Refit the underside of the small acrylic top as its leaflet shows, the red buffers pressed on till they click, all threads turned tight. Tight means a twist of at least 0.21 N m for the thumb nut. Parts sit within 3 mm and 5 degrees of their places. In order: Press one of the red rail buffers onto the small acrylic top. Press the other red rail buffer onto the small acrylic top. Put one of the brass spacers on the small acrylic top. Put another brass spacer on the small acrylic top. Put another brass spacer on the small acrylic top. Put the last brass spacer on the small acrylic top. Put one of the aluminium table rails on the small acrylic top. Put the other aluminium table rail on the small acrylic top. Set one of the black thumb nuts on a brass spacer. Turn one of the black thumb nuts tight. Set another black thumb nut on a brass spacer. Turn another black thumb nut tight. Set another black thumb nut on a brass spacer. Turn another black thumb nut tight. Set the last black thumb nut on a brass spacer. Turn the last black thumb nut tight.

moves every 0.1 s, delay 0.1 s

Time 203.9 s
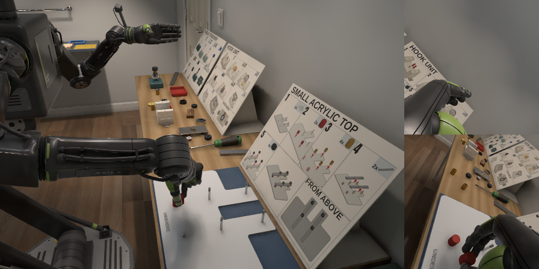C528 R486616387500600506510494599013t515532624i524559625m506560625r490543556l478542551e418552340 L465542536564493423424505436096t515512623i521394624m504394625r487393622l472396602e361597575

R504513474t501512496i499496499
R501509487t501513496i499495499m499492497
R500502497
hold
hold
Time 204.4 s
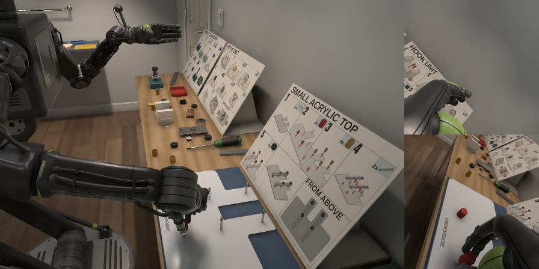C528 R488621374500600506510494599012t515533624i524559625m506560625r490543556l478542551e419554341 L466542536564493423424505436096t515512623i521394624m504394625r487393622l472396602e361597575

hold
Rt501510497i499496499m500494497
R499499501
R499499502
hold
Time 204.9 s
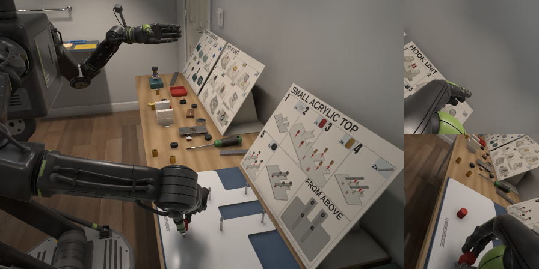C528 R488621374500600505510495599012t515532624i524559625m506560625r490543556l478542551e419554341 L466542536564493423424505436096t515512623i521394624m504394625r487393622l472396602e361597575

hold
hold
R497504501499500502500
R496509501498500503500e505501502
R497509502
R500505502
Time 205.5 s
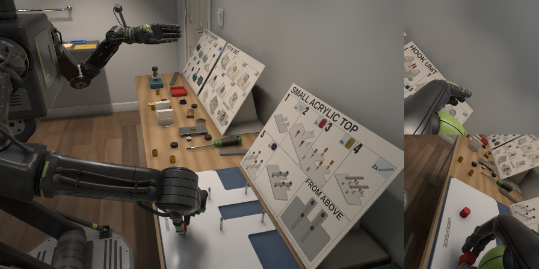C528 R487624375498600504510497599012t515532624i524559625m506560625r490543556l478542551e419554341 L465542536564493423424505436096t515512623i521394624m504394625r487393622l472396602e361598575

R500504501
R499503500
hold
Rt501512497i498494498m500493498
R499501500499500501500t501513496m500492497
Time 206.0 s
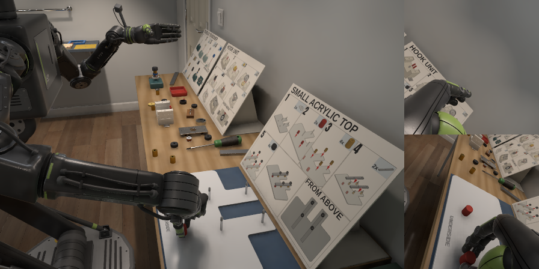C528 R487626375498600504510497599012t515533624i524559625m506560625r490543556l478542551e420555342 L465542536564493423424505436096t515512623i521394624m504394625r487393622l472396602e362598575

Rt501515495i498493497
hold
hold
R499498500
R499496500
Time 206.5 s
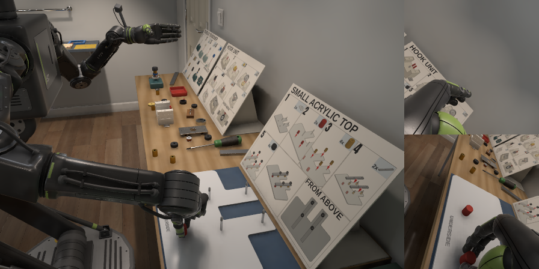C528 R487626375497600503510497599012t515533624i523559625m506560625r490543556l478542551e420555342 L465542536564493423424505436096t515512623i521394624m504394625r487393622l472396602e362598575

R499497501500500502500t501512496i499494498m500493497
R500498501501500503500t500509497i499495498m500494497
R500500501
R500502501500500501500t500510497i499496499
R499503501m500495498
